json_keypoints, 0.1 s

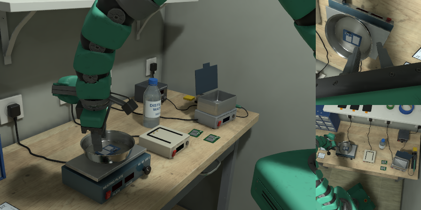R 275 517 1015, 30 -7 -95, -92 24 -31, 36. Camera -471 521 1402, 91 -18 -36, -17 -98 5
{"arm": {"points": [239.5, 524.5, 1129.2, 301.2, 510.0, 1023.5, 249.6, 523.4, 1006.4]}}

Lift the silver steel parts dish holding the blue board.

{"arm": {"points": [241.6, 524.4, 1119.0, 303.5, 509.4, 1013.5, 251.8, 522.3, 996.2]}}
